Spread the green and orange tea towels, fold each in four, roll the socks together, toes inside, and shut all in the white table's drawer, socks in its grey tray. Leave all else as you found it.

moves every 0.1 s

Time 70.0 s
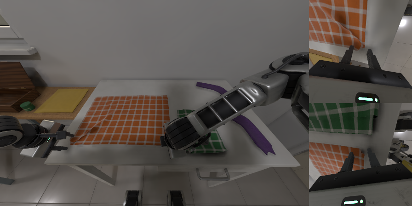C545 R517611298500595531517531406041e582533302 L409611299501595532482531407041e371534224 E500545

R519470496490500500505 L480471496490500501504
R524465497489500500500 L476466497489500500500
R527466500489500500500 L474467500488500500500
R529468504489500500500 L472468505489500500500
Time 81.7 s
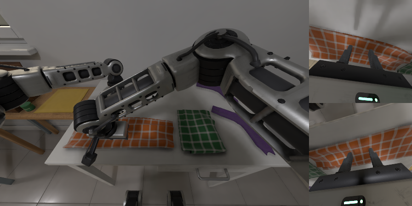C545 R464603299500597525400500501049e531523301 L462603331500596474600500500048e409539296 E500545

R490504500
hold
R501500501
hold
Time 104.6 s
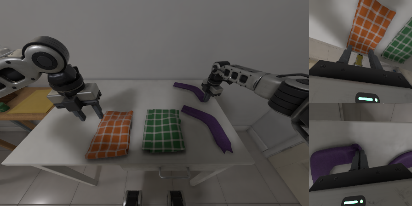C545 R580615367500600500524500403003e591546297 L445578306500600500599500516049e384543273 E500545

R500483501503503500500
R500461503506506500500
R500446504507507501500
R498445502506506502500
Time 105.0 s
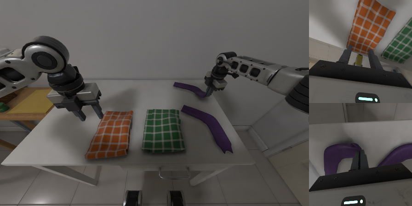C545 R580601368500600508518507402003e597539294 L445578306500600500599500516049e384543273 E500545

R496446501506506501500
R493447499506506501500
R489448495506504501500e510477492
R485450492505503501500e507477493
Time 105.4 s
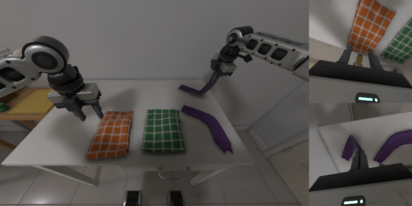C545 R577578367499599517510517402003e603530290 L445578306500600500599500516049e384543273 E500545

R480453489504502501500e503479496
R476455486503501501500
R474456484503500501500
R473457483502500500500
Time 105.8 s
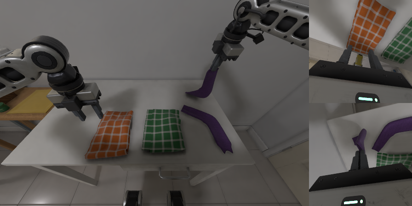C545 R567558362498597523508523403003e604521288 L445578306500600500599500516049e384543273 E500545

R473457483502500500500
R475463483502500500500
R486496483502500500500
R498531481
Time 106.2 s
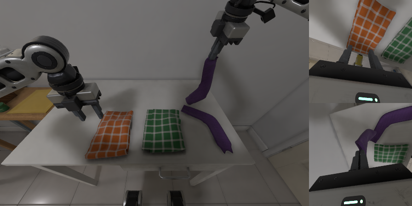C545 R558545354499597526508526404003e603516288 L446578306500600500599500516049e385543273 E500545

R509543473501500501500
R514537465502500501500
R516531460502500501500
R517530459502500500500
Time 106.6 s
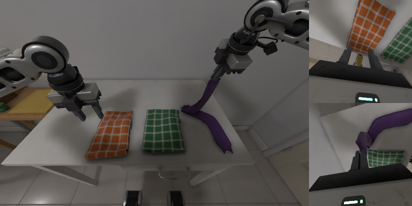C545 R563562340498596529507529405003e616524276 L445578306500600500599500516049e384543273 E500545

R517531460502500500500
R517533461502500500500
R517535464
R517537466501500501500
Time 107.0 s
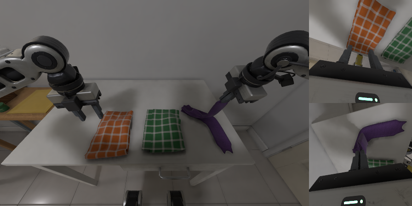C545 R570576323498595532507532406003e626531259 L445578306500600500599500516049e384543273 E500545

R515538467
R512538468
R508536472499500499500
R506534475498500499500
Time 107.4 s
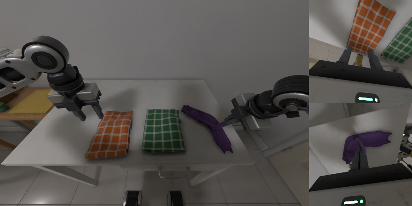C545 R576592310498595532507532406002e630534244 L445578306500600500599500516049e384543273 E500545

R504533476497500500500
R503533476496500500500
R502533476496500500500
R501531477497500500524
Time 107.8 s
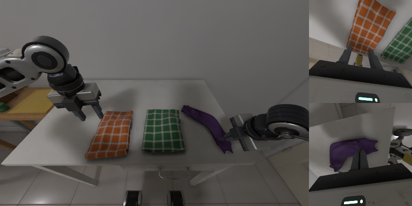C545 R577605300498596528507528404002e631536238 L445578306500600500599500516049e384543273 E500545

R501519484498500500500
R501504492498500500525
R501485493494500499500
R503470490488500499514
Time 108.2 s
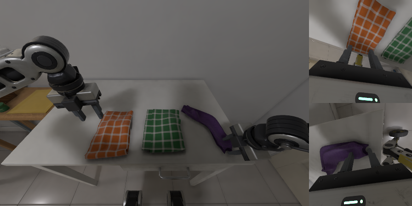C545 R577609294498597522507523403042e631535237 L445578306500600500599500516049e384543273 E500545

R511464489486501499500
R519465491487502499508
R527470493489502499500
R530475496492502500500
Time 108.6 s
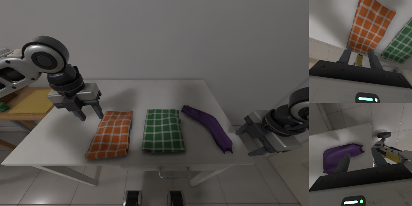C545 R585595290500600504505504400064e631533233 L445578306500600500599500516049e384543273 E500545

R521485498495502500500
hold
hold
R500500500
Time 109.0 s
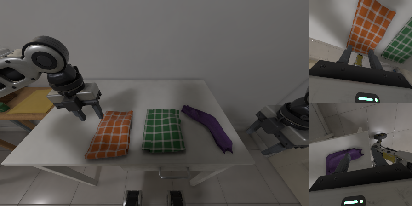C545 R590591289500600500504500400064e631533230 L445578306500600500599500516049e384543273 E500545

R498502500
R487512504500499500500
R476523507500497500500
R470529509500496500500
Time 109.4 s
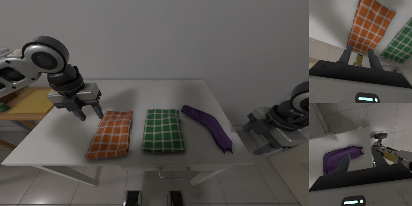C545 R586594290500600500505500400064e631534236 L445578306500600500599500516049e384543273 E500545

R471527508500497500500
R482516504
R494505501
hold
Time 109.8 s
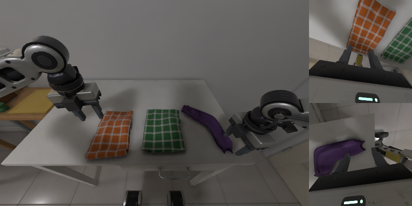C545 R577603293500600499508499400064e630537246 L445578306500600500599500516049e384543273 E500545

hold
R501516501
R501530500
R500528500
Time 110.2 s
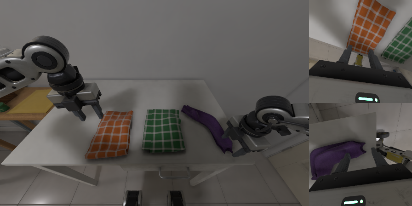C545 R577610293500600499508499400064e630538247 L445578306500600500599500516049e384543273 E500545

R500518500
R500511500
R500508500501500500484
R500507503
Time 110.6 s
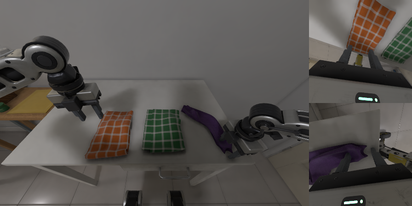C545 R577615293500600501509500400061e629539248 L445578306500600500599500516049e384543273 E500545

R500506505498500500483
R500506508
R500506507498500500490
R500506509499500500490
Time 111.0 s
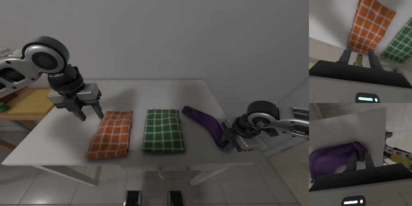C545 R577615297500600501509501400021e629540251 L446578306500600500599500516049e384543273 E500545

R500506508499500500490
R500506509499500500490
R500506508498500500495
R500506506499500500495
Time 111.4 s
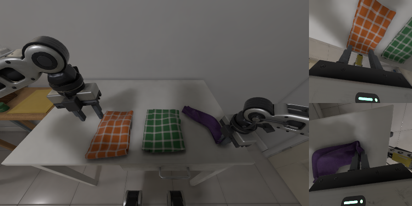C545 R576615300500600501509501400006e628541254 L445578306500600500599500516049e384543273 E500545

hold
hold
R501492504493500499500
R501479509486500499490
